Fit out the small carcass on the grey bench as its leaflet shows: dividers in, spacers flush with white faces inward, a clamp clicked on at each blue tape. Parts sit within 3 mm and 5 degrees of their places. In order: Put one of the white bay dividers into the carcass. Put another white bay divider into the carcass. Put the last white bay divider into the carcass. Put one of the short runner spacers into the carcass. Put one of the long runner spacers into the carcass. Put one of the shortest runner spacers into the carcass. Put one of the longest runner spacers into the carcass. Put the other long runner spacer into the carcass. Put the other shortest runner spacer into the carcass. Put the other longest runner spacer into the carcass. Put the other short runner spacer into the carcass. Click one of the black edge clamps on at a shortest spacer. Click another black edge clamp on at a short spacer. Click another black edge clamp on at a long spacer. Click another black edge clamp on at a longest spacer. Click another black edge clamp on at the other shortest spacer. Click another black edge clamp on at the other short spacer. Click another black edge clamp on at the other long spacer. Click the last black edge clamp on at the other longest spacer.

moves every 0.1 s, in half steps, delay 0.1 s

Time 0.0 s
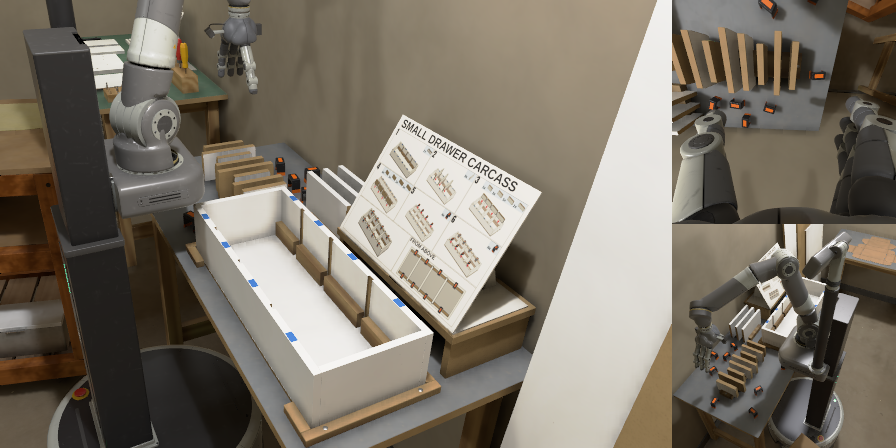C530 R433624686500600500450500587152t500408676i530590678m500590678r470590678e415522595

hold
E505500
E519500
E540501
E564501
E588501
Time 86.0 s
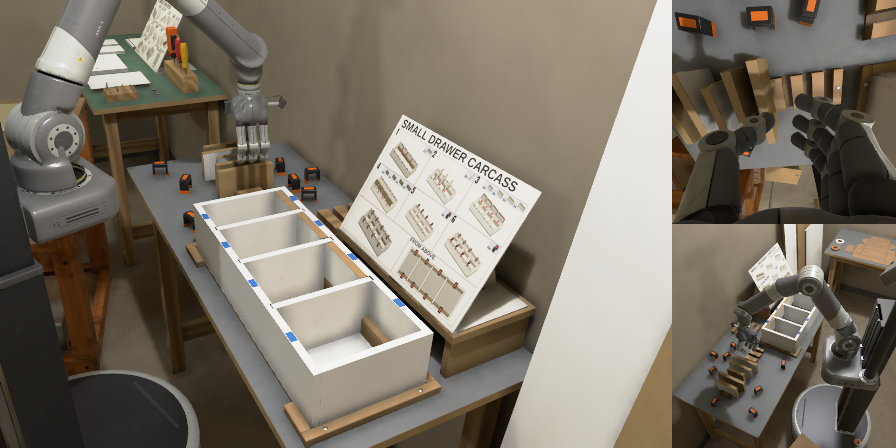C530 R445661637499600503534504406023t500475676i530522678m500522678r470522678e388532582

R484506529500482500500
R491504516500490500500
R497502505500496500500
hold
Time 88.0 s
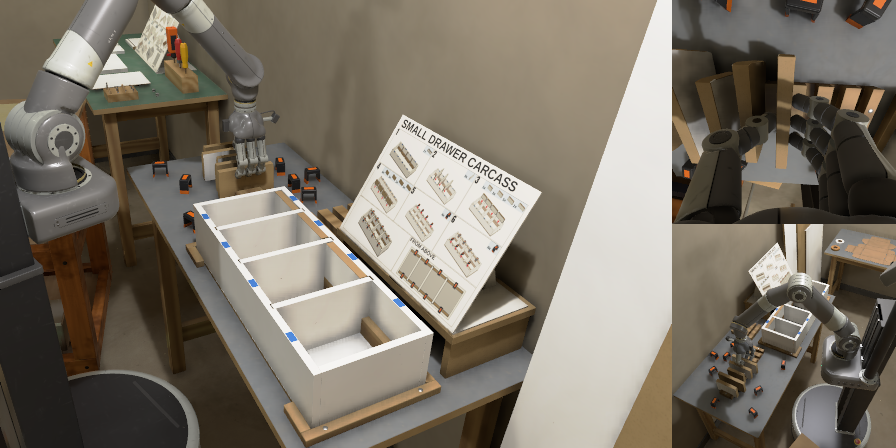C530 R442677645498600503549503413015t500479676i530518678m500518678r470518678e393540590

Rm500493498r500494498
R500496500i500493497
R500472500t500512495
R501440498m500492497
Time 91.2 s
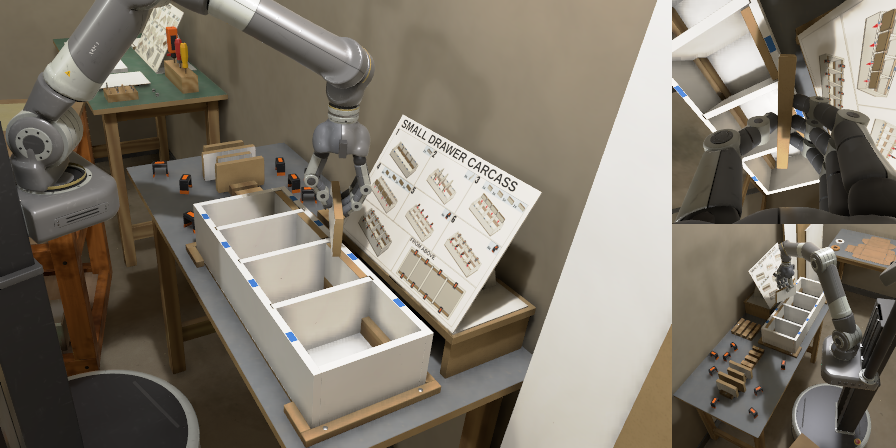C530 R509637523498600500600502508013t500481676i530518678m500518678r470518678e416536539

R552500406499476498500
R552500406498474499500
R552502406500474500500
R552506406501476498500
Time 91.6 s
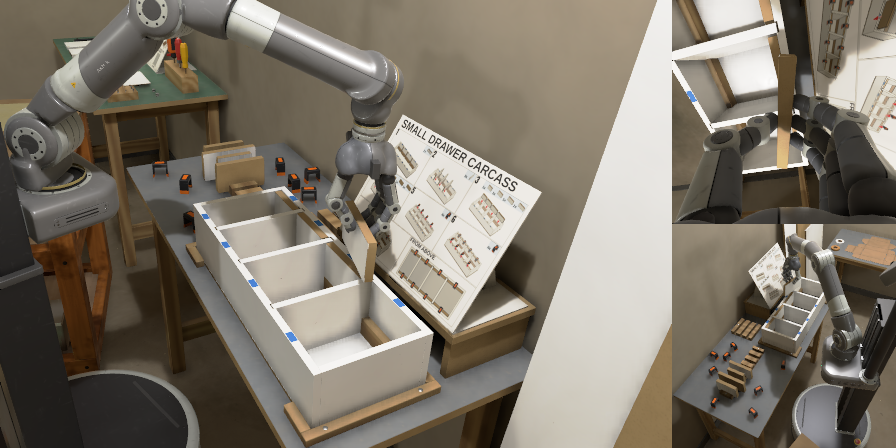C530 R519637505498600500597502525013t500481676i530518678m500518678r470518678e427546529

R548506413499478498500
R542506422499480498500
R539506432499482498500
R531506444501484498500
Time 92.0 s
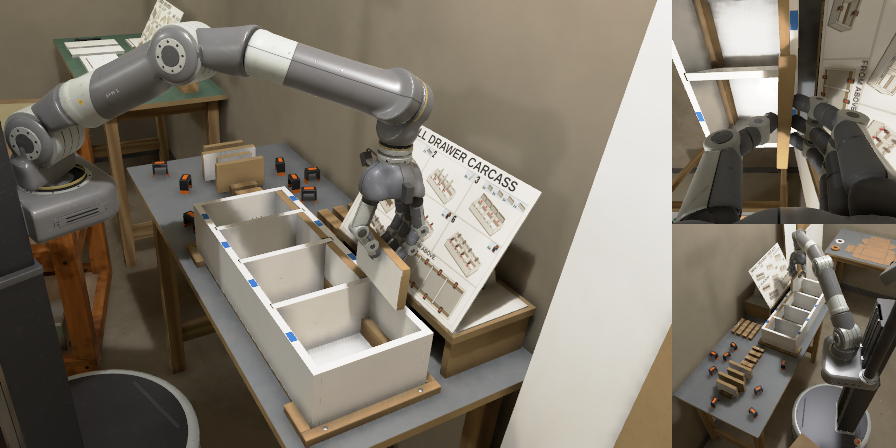C530 R530638483499600500590502543013t500481676i530518678m500518678r470518678e437563517

R520506464501490498500
R509502482
R503498497498498499500
hold
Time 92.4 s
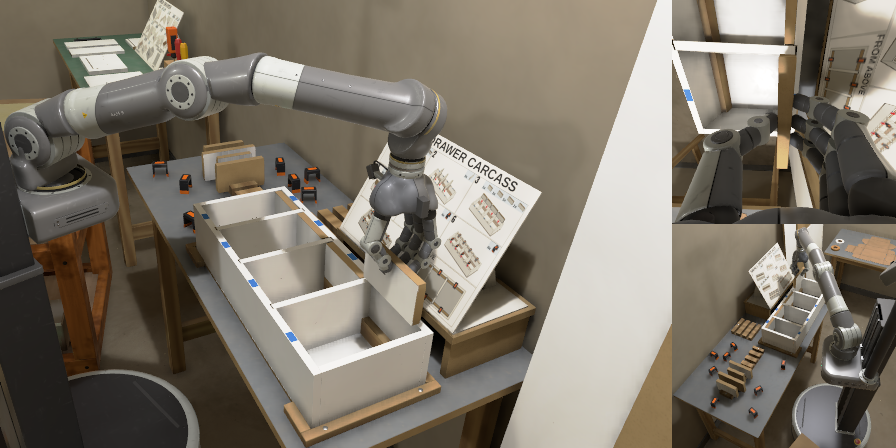C530 R534640476499600500587501549013t500481676i530518678m500518678r470518678e442576511

R502498501t500511496r500493498
hold
hold
hold
hold
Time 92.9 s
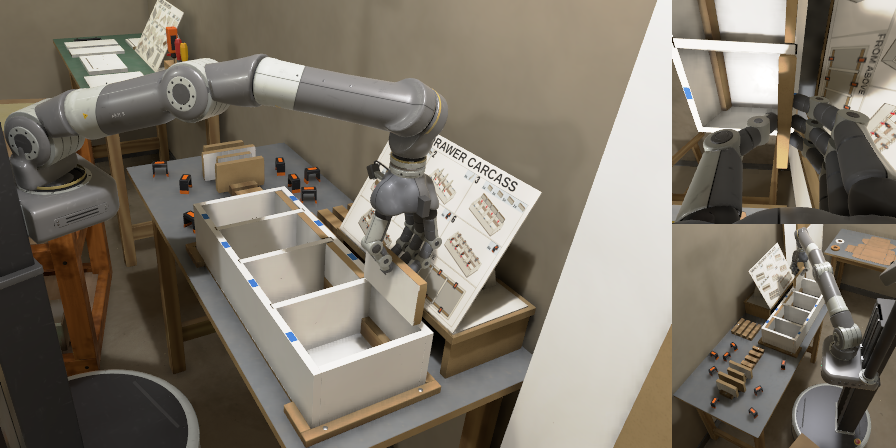C530 R535640476499600499587501550013t500481676i530518678m500518678r470518678e442577511

hold
R498498501
hold
hold
hold
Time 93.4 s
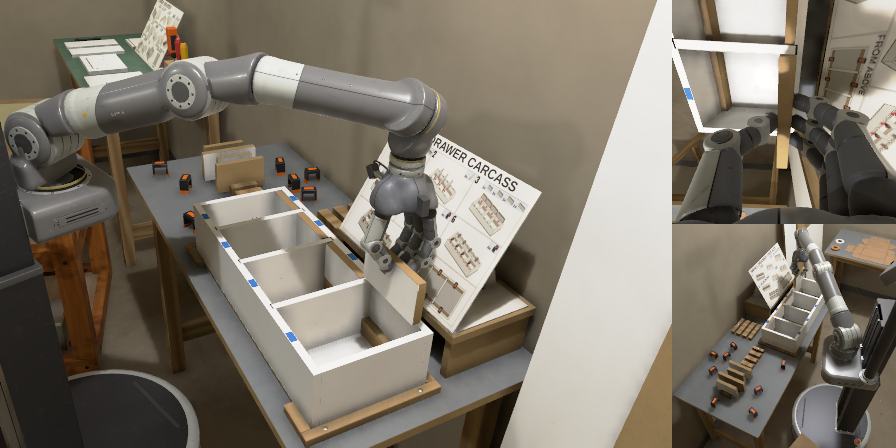C530 R534640477499600499587501550013t500481676i530518678m500518678r470518678e442576511

R498508499502500501500
R496518499504500501500t500509497i500494498m500494498r500494498
R499520498503502503500t500508497i500495498
R501514498r500495498
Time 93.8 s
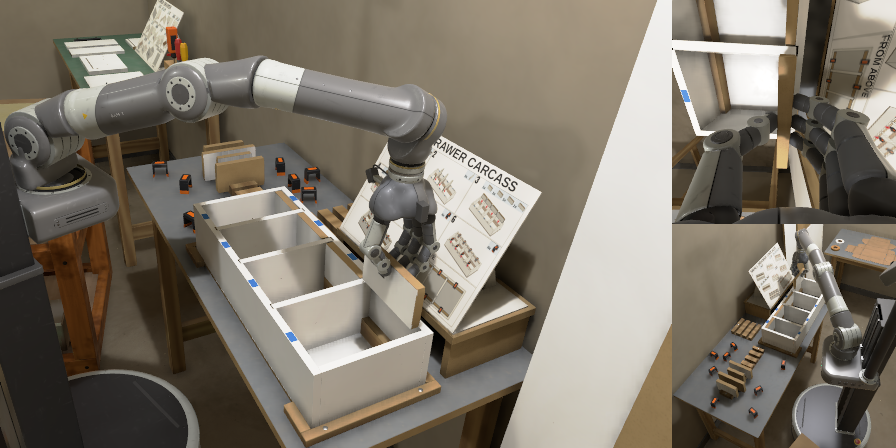C530 R534642477498600501587501549013t500481676i530517678m500518678r470518678e442577510

R501508498500500500500t500507497m500495498
R499506498
R498512499499500498500t500507498i500496499
R499524504497500497500m500496499r500496499
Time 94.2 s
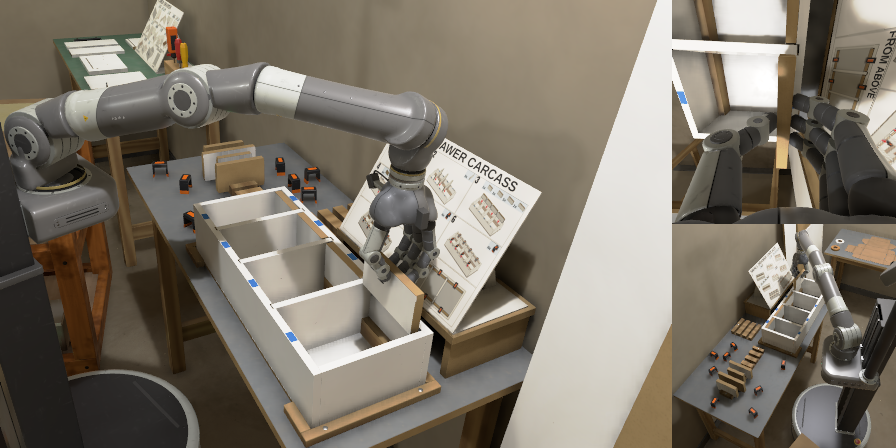C530 R534645476498600501587501549014t500481676i530517678m500517678r470518678e443580510

R500534506t500507498
R503542505499500498500
R503546503
R501542502501500498500
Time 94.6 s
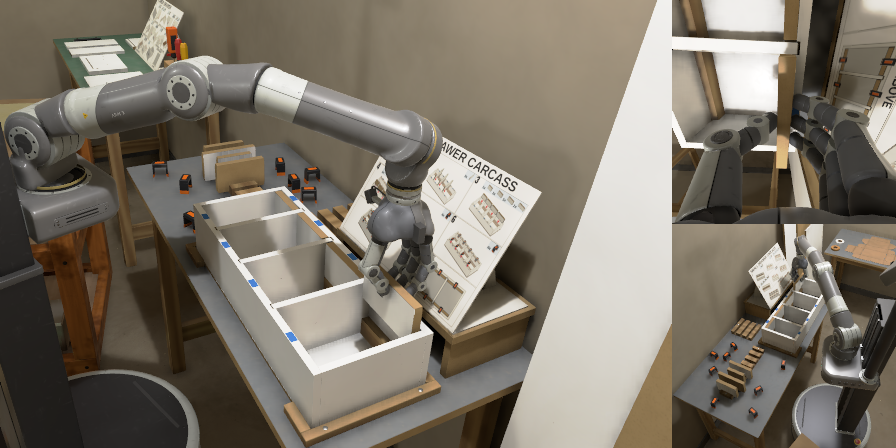C530 R535654477499600500587501549014t500481676i530518678m500518678r470518678e442576511

R501530502
R500518500501500496500
R499510498507500488500
R495504497513500476500
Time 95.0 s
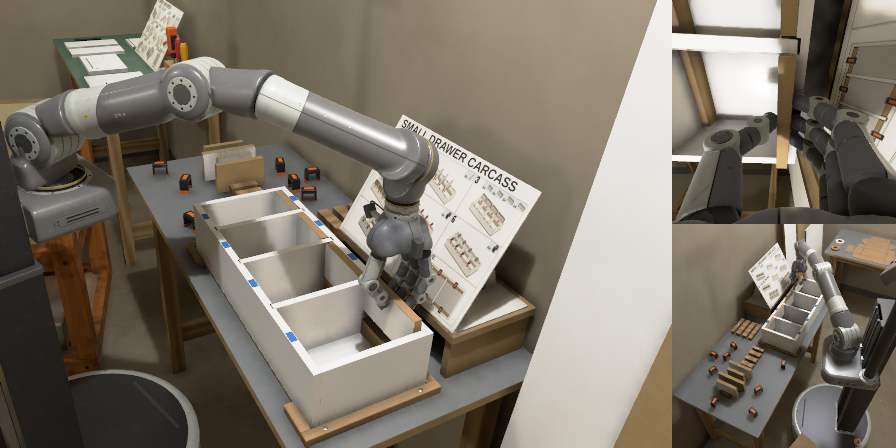C530 R535660477502600501587498549014t500480676i530517678m500517678r470518678e442577511

R493506496515500473500
R494506498516500471500
R494508498516500471500
R494508498516500471500
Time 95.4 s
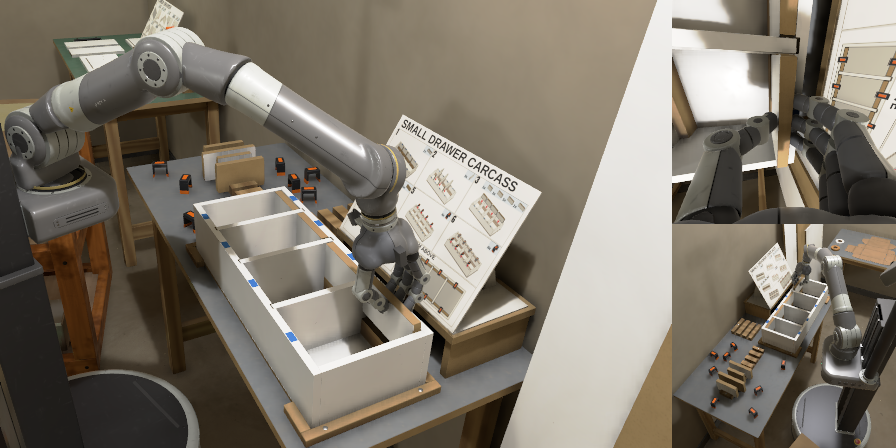C530 R534661477522597512584474548014t500480676i530517678m500518678r470518678e433564505

R496508499516500471500
R498510499518500472500
R498510499518500472500
R498510499516500471500
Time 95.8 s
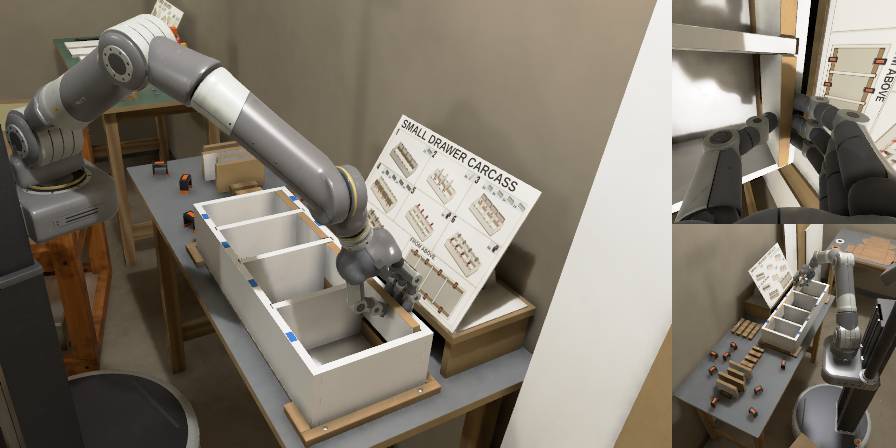C530 R533662476542588524577452543016t500479676i530518678m500519679r470519679e424558495

R498512499516500471500
R496512499515500473500t500506498i500497499m500497499r500497499
R498510499510500484500t500501500i500499500m500500501r500501500
Rt500498501i500502501m500502501r500503501
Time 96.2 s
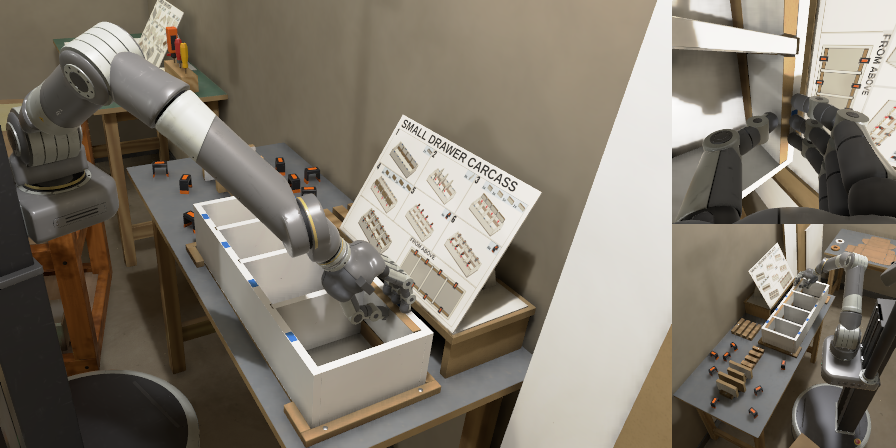C530 R533664476558575532565433536014t500480676i530517678m500517678r470517678e414559481

R501504502501498498500t500496500i500504500m500504500r500504500
Rt500495500i500505500m500505500r500505501
Rt500495500i500506500m500506500r500506500
R500500500t500493499i500506500m500506500r500506500
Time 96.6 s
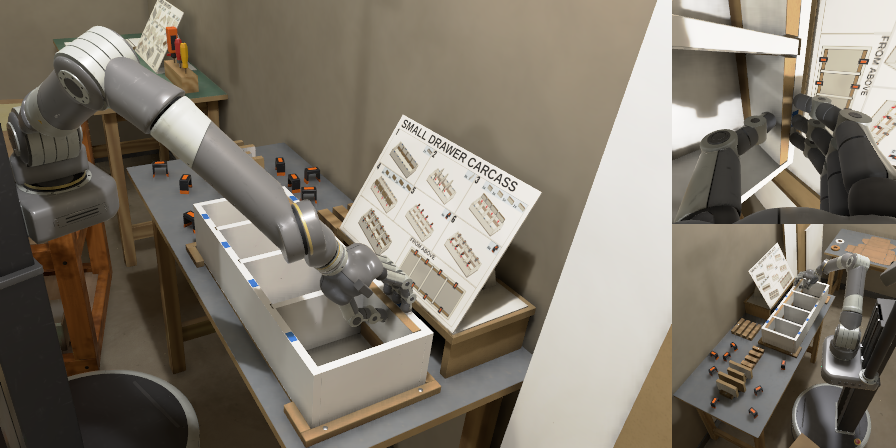C530 R533664476559574533564432536022t500476677i530521678m500522679r470521678e413560479

Rt500494499
Rt500497499
Rt500500499
Rt500501500
R501500498
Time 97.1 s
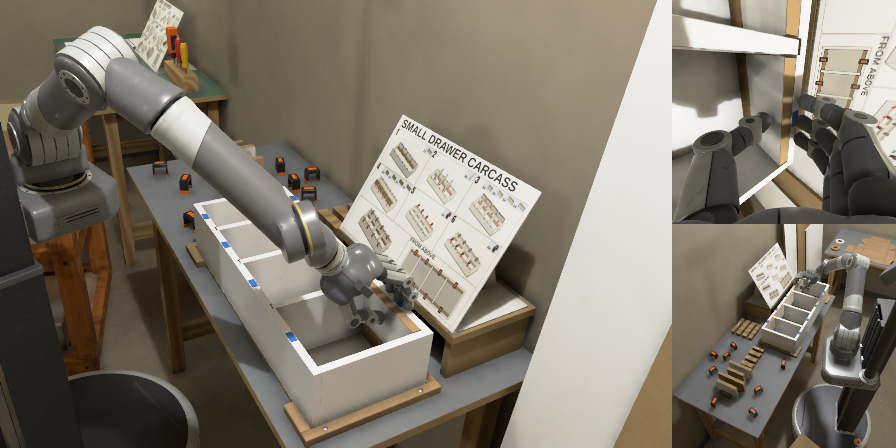C530 R533664476559574533564432536032t500471676i530526678m500526679r470526678e413560478

hold
hold
hold
R499484498495500509500
R499466498491500518500
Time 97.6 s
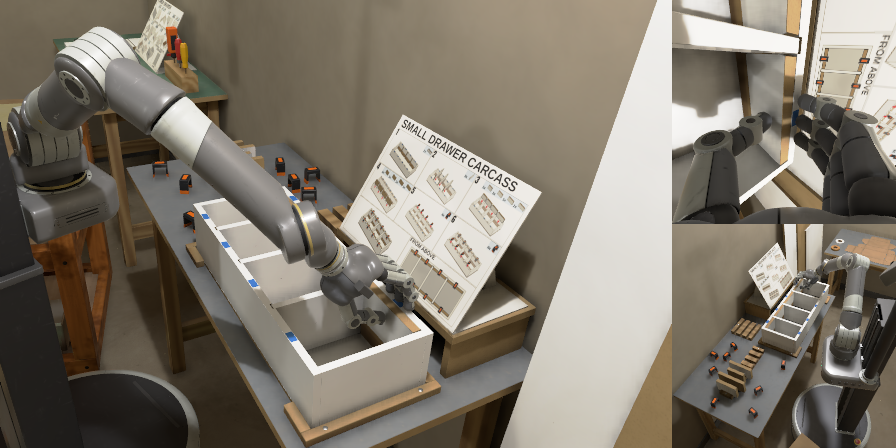C530 R533665476559574533564432536032t500471676i530526678m500526679r470526678e413561478

R501452502485500525500
R501446504483500531500
R492450523484506529500
R477464546488512522500t500504500i500496500m500496500r500496500
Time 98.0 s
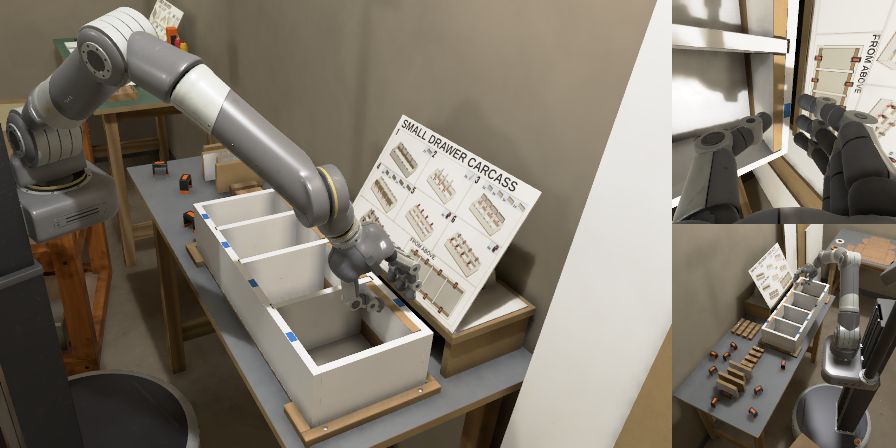C530 R533657475548584527573445541032t500471676i530526678m500527679r470526678e419554492

R462476573492516514500t500502499i500498499m500498499r500498499
R451486588495522511500t500505499i500497499m500496499r500497499
R449494598495524509500t500501500i500499500m500499500r500499500
R449496598498522508500t500503500i500498500m500498500r500498500
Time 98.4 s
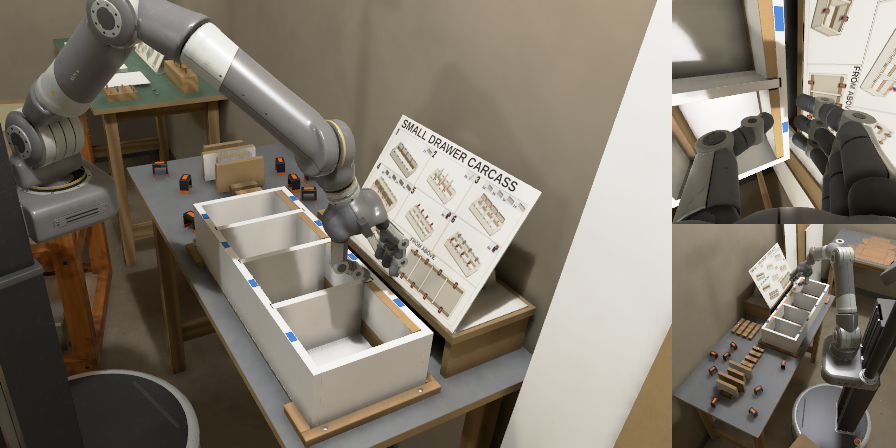C530 R525650490537592515585460534027t500474675i530524678m500524678r470524678e416542508

R449498596498522508500t500501501
R448500594497524510500t500501500i500499500r500499500
R449502598497524510500t500499500i500501500r500501500
R449502598499522510500t500500501i500500501r500500501
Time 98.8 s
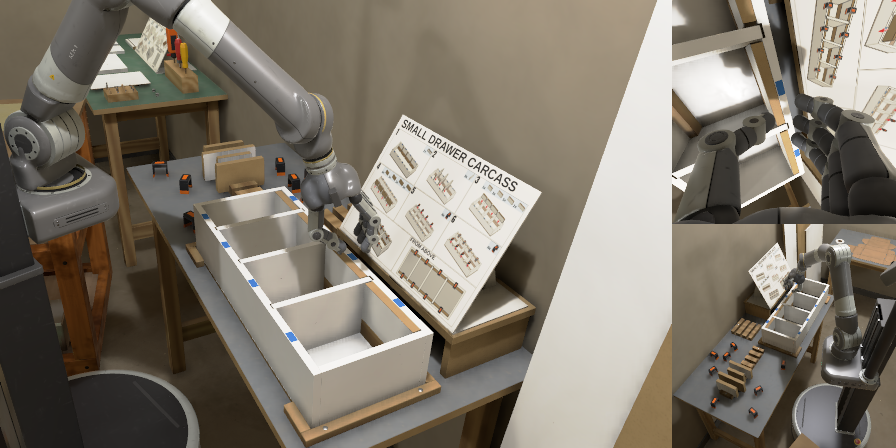C530 R513650511534594507592465518023t500476676i530522678m500522678r470522678e408532525

R450500594500522508500t500500501
R450500594500524508500i500499500r500499500
R449502596499524510500
R451502597499524510500t500500499
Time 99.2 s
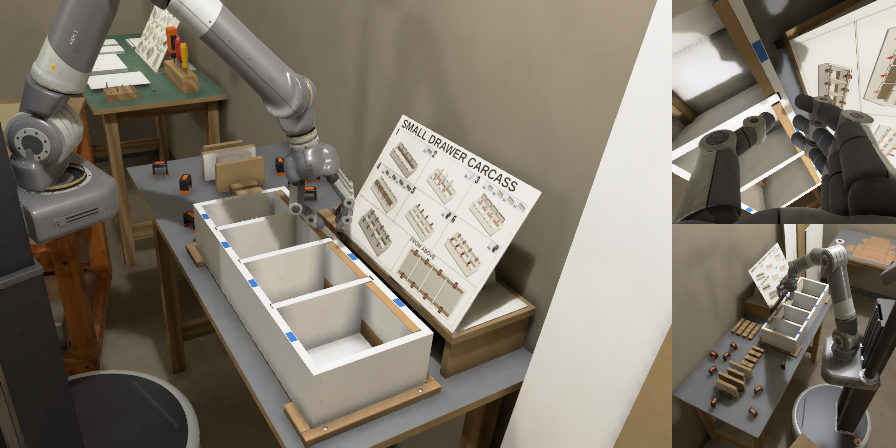C530 R502650532530595501595470501023t500476676i530522678m500522678r470523678e401527539

R452502595500524508500
R450502594500522508500
R449502596502522509500
R449504596502524509500e482498528
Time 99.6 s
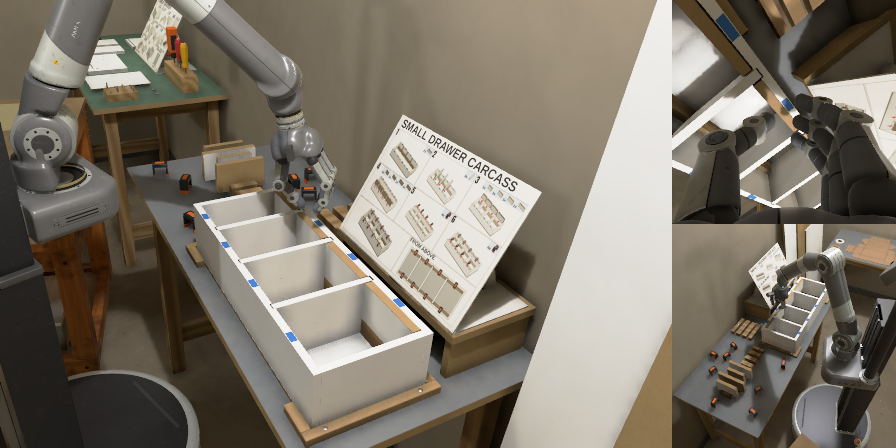C530 R490650553524597496596476484023t500476676i530522678m500522678r470522678e395524550

R450502594502524509500
R450500594502524507500
R450502594502524507500
R450504594504524507500
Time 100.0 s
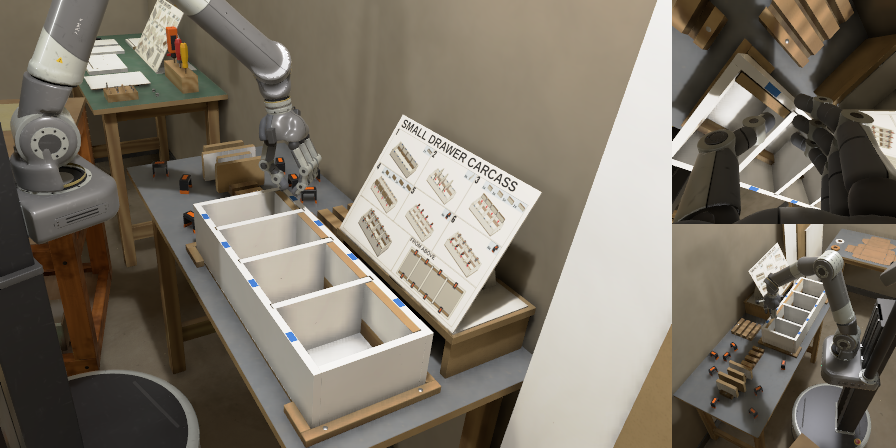C530 R480651572518598494593481468023t500476675i530522678m500522678r470522678e391524557

R450504594504522507500
R450506592504522507500
R450508594504524507500
R450508594504524507500
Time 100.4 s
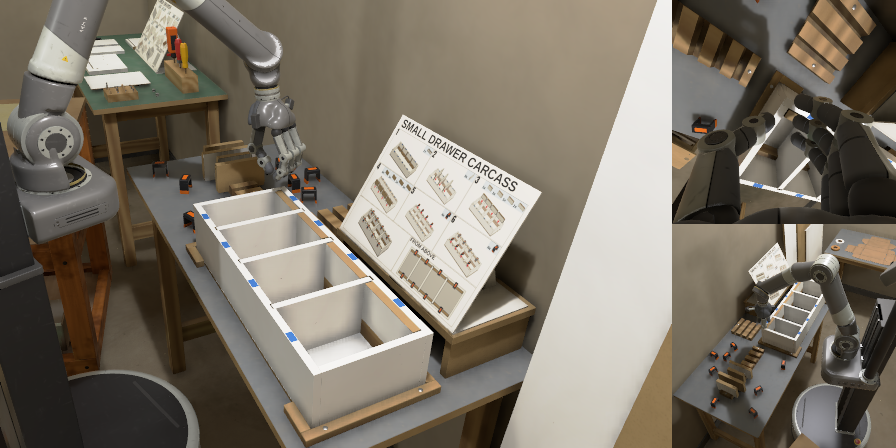C530 R469651593512599494586486451023t500476675i530522678m500522678r470522678e388525564

R450508592506522508500
R450510592507522506500
R450512592505524505500
R450514592505524505500
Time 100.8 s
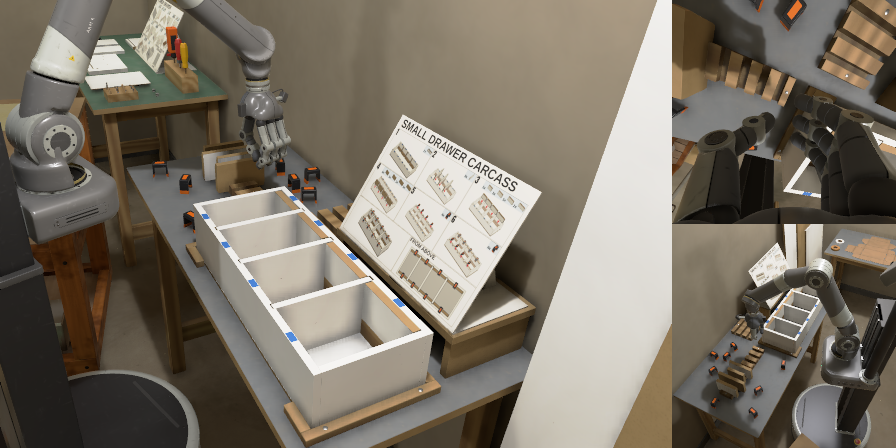C530 R456654617505600496575493434023t500476675i530522678m500522678r470522678e387528572

R450516592507522506500
R451520590507522504500
R451522590507522504500
R452524587507520504500
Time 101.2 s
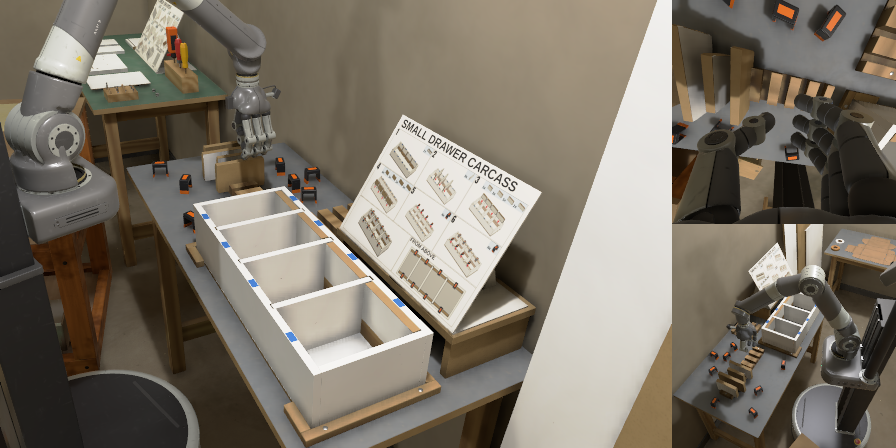C530 R445657637501600499562498421023t500476675i530522678m500522678r470522678e386532582

R463522569505516503500
R475518545506512502500
R487508524504508501500
R494502509
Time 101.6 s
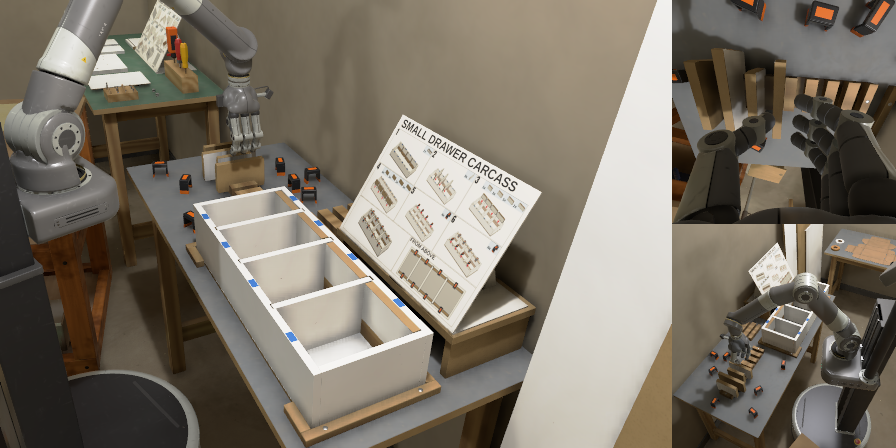C530 R436662653499600502551503414023t500476675i530522678m500522678r470522678e385536590

hold
hold
hold
R500500500
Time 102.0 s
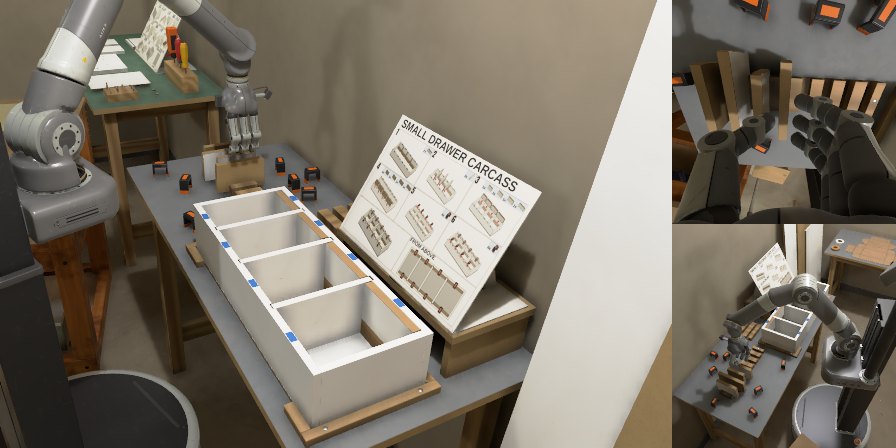C530 R436663654498600503550503413023t500476675i530522678m500522678r470522678e385537590

hold
R502500501
R502500501
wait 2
R499518502
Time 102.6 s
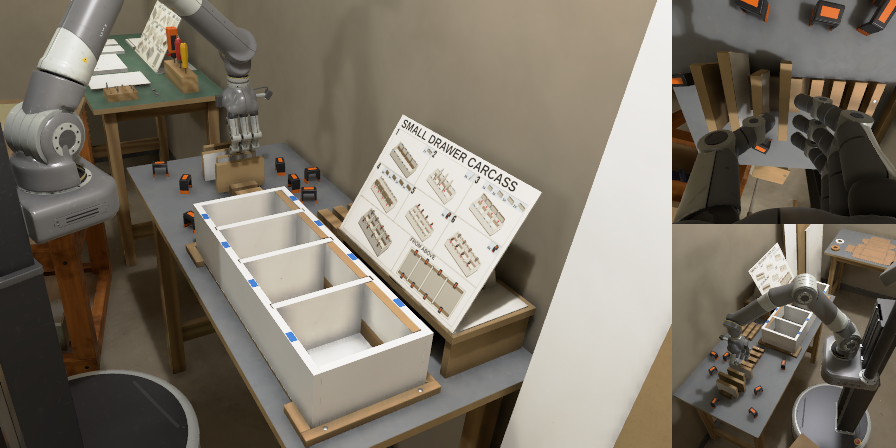C530 R436663655498600503550503413023t500476675i530522678m500522678r470522678e385537591

R501536502
R502544501
R500542500
R498538499
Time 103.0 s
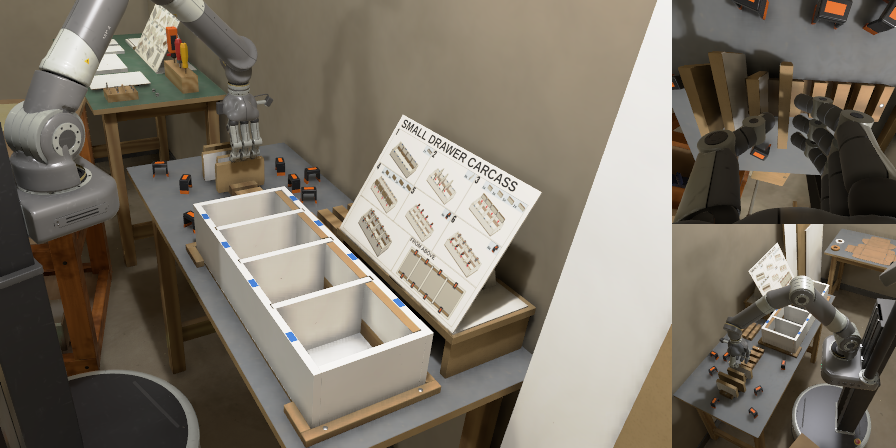C530 R436668655498600503550503413023t500476675i530522678m500522678r470522678e387539593

R500534500t500503500i500496500m500496500r500496500
R500520500t500504500i500495500m500495500r500495500
R500508500
Rt500504500i500495500m500495500r500495500
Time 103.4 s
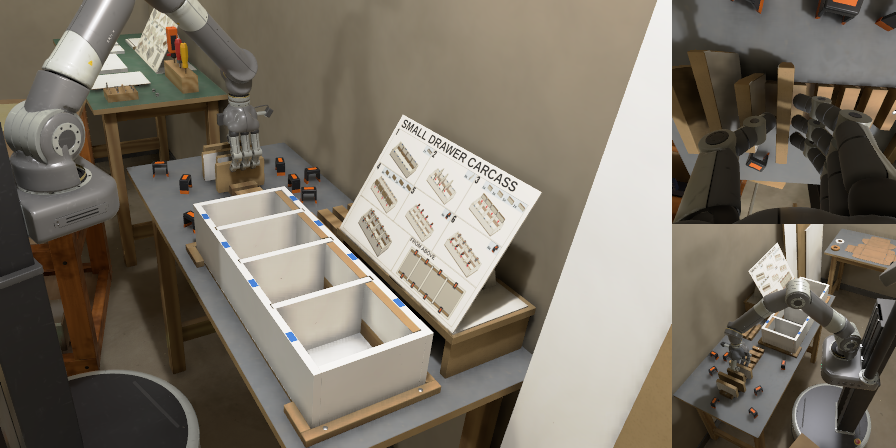C530 R436676655498600503550503413019t500478675i530519678m500519678r470519678e389542596

R500502500t500499500i500499500m500495500r500499500
Rt500502499m500499499
Rt500507498i500497499m500498499r500497499
Rt500512496i500495498m500496498r500495498
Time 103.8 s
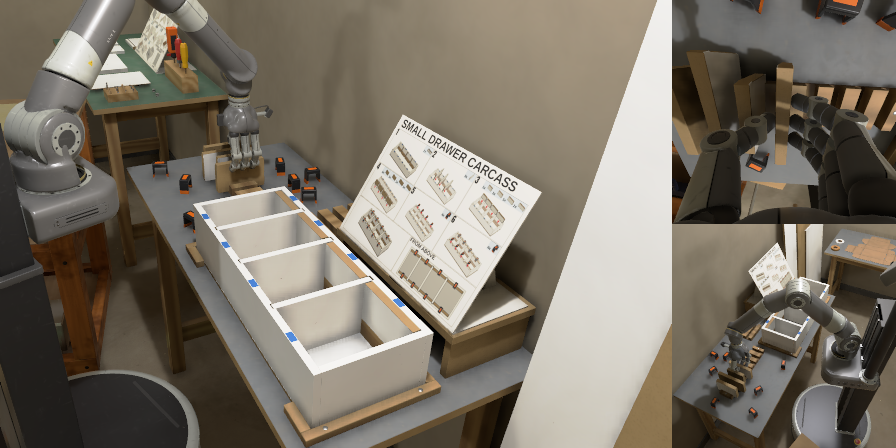C530 R436677655498600503550503413016t500478676i530517678m500516678r470517678e389543596

Rt500512496i500494498m500495498r500494498
Rt500512496i500493498m500493498r500493498
R500496500
R500472500
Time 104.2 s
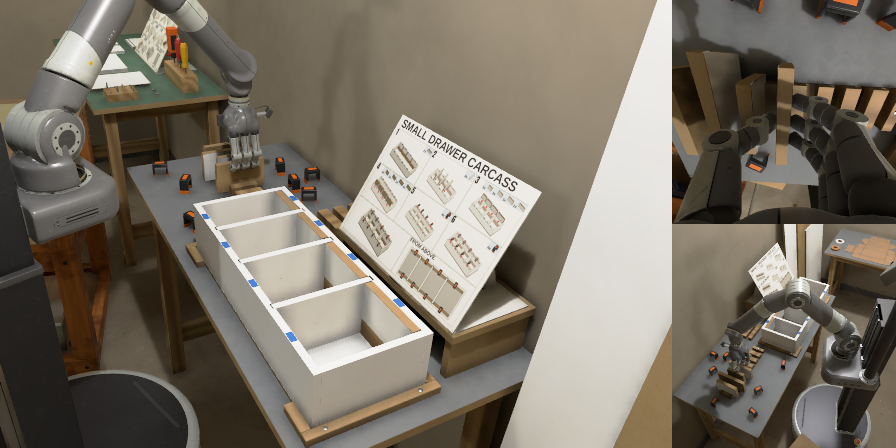C530 R436677655498600503550503413014t500480675i530517678m500517678r470517678e389543596

R500442500
R500414494
R502400486500504500500e482458452
R508400469500508500500
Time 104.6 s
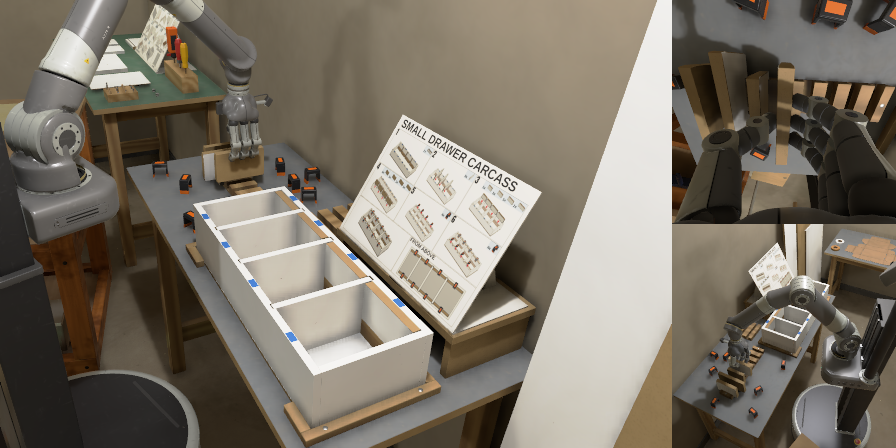C530 R436665654498600503550504413013t500480675i530517678m500517678r470517678e385538592

R513410450500514500500
R515430427499520502500
R520448410498524501500
R524464401498526501500
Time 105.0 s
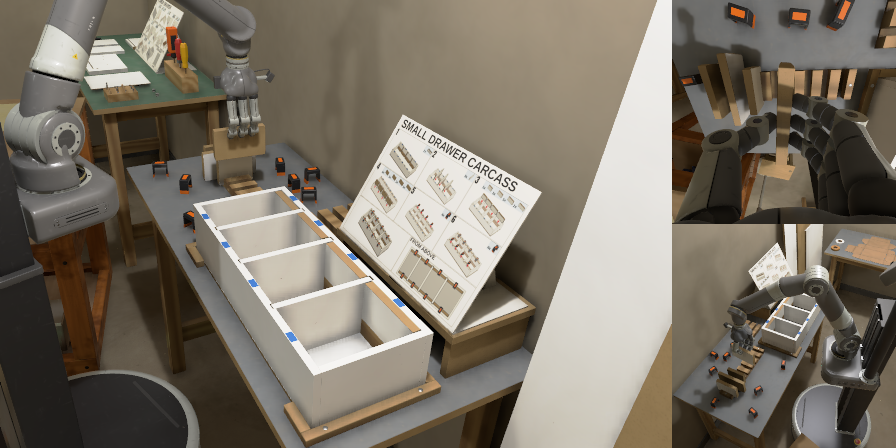C530 R438646644499600504540504409013t500480675i530517678m500517678r470517678e380528578

R523472399499528502500
R523478399500528500500
R524482397498530499500
R522486396498530501500
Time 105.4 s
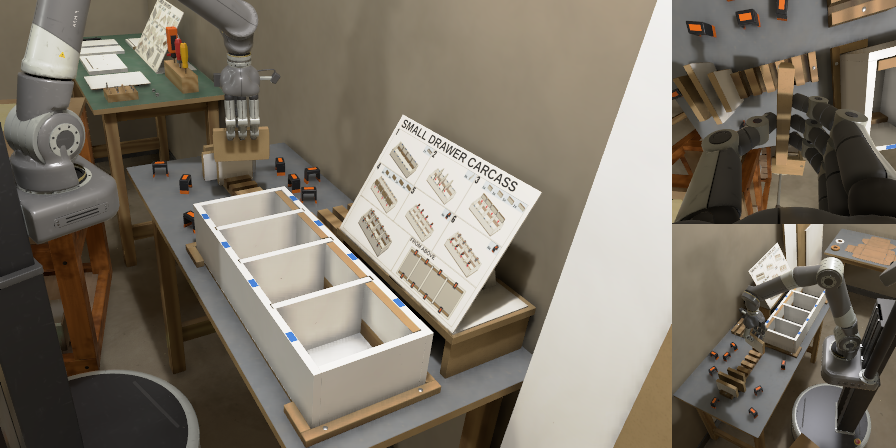C530 R443639622500600505520505402013t500480675i530517678m500517678r470517678e376522565

R522490396498528501500
R524492395498528501500
R524494395498528499500
R524496397498528499500
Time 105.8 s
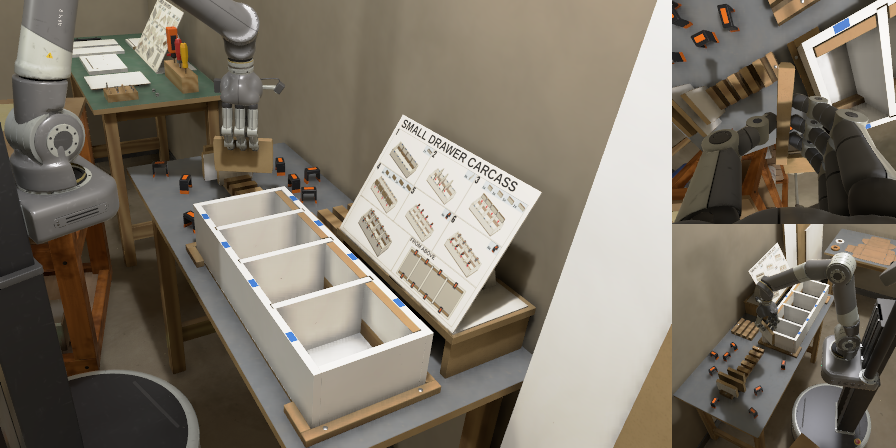C530 R448637598500600504498504400013t500480675i530517678m500517678r470517678e373519554

R522496396498530501500
R524498397498530501500
R524500397498528499500
R522500396498528499500
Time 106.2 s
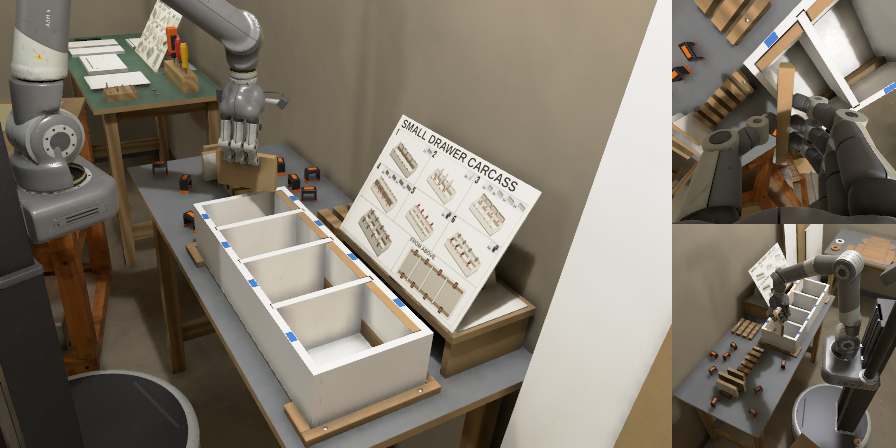C530 R454636575500600504475504403013t500480675i530517678m500517678r470517678e372517547

R522500396498528499500
R524500397500528500500
R524500397500528500500
R524500397498528499500
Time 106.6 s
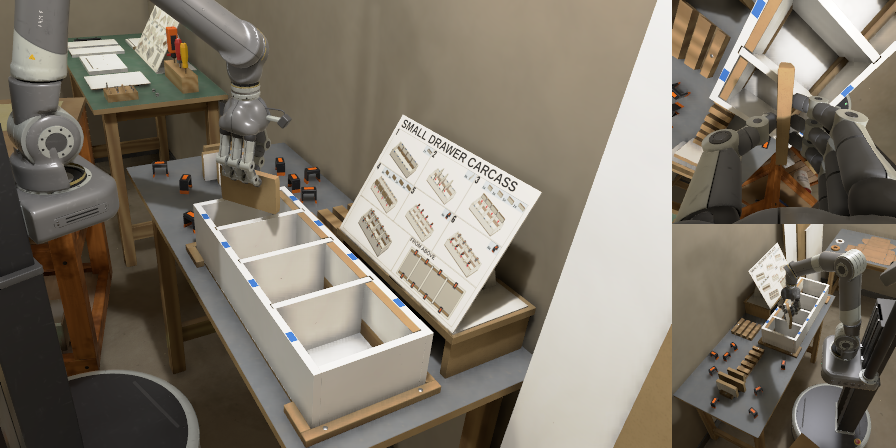C530 R459637551501600504455504411013t500480675i530517678m500517678r470517678e373517544

R524500397498528499500
R524502397498530499500
R524502397498530499500
R522502396498528499500
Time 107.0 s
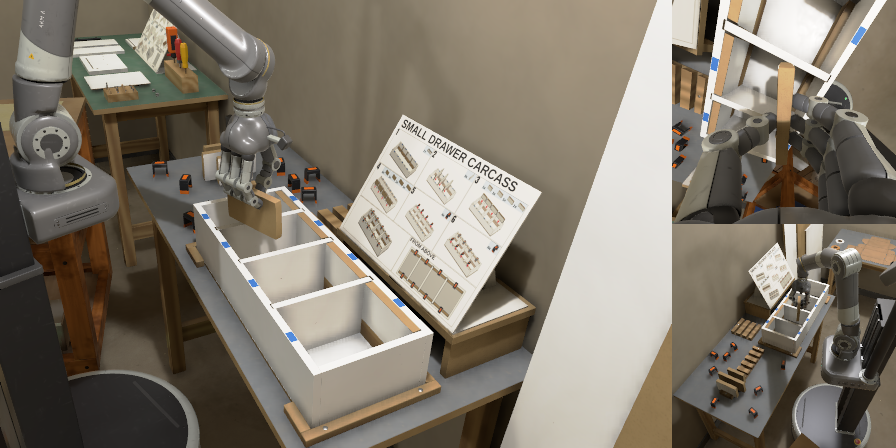C530 R464637528502600503436504423013t500480675i530517678m500517678r470517678e379519544

R522504396498528499500
R524506397500528500500
R523508400500528500500
R517508420498522499500
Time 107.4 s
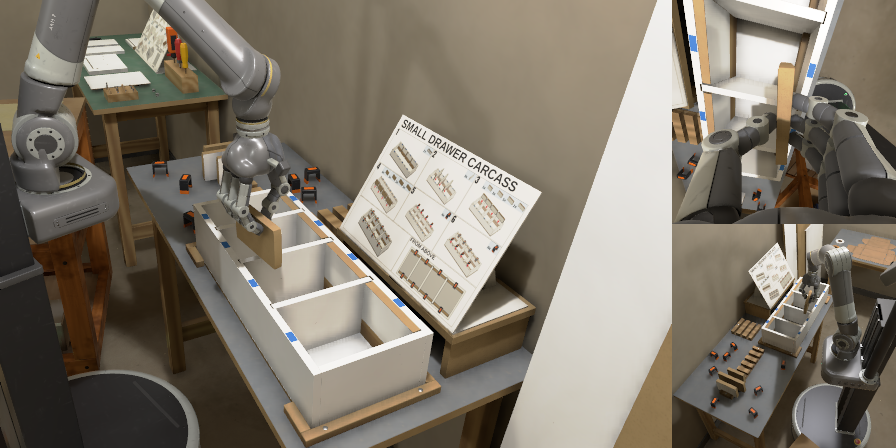C530 R469638505502600503421503439013t500480675i530517678m500517678r470517678e391522545

R510506447498514499500
R505502472498508499500
R503500490
R501500498
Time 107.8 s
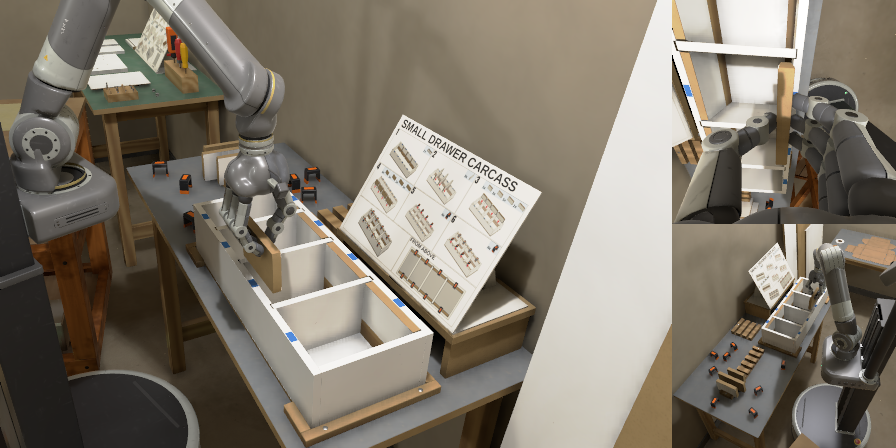C530 R472640492502600502414503450013t500480675i530517678m500517678r470517678e400526543

hold
R500498500
hold
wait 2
R500510500499500498500t500509497m500494498
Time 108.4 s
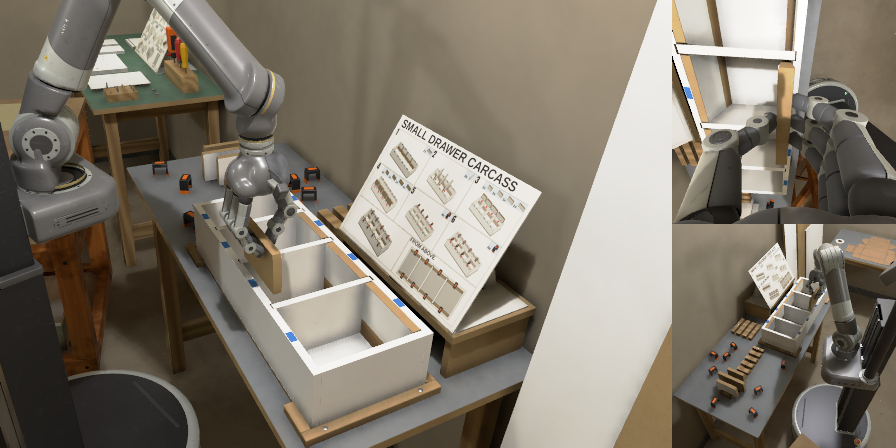C530 R472640491502600502413503450013t500480675i530517678m500517678r470517678e400526543

R501520502497500497500t500508497i500494497m500495498r500494497
R499520504496500499500t500507498i500495498r500495498
R499514504496500499500m500496498
R498508501t500506497
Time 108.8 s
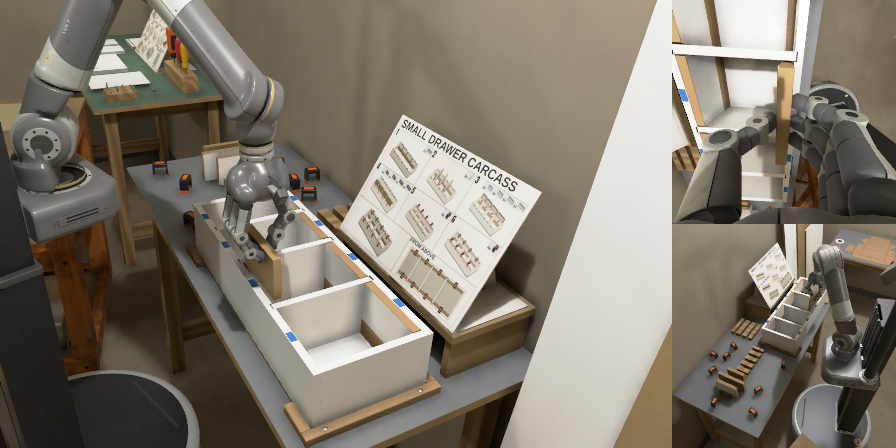C530 R472643492503600500414503450014t500480676i530517678m500517678r470517678e401527544

R498508501502502501500t500506498
R501514498504500501500
R502522494504500501500i500496498m500497499r500496498
R499534496503500503500
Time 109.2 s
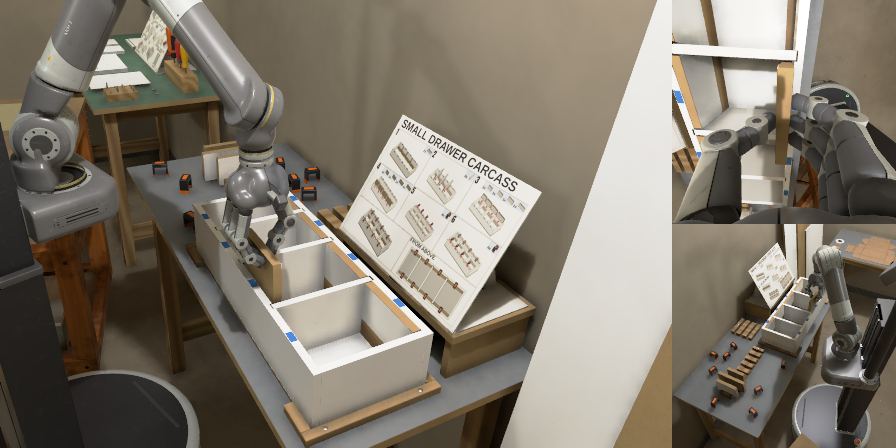C530 R472647491503600501413503450014t500479676i530516678m500517678r470517678e402527544

R497544497
R496546499
R496540499498500499500r500497499
R498528499
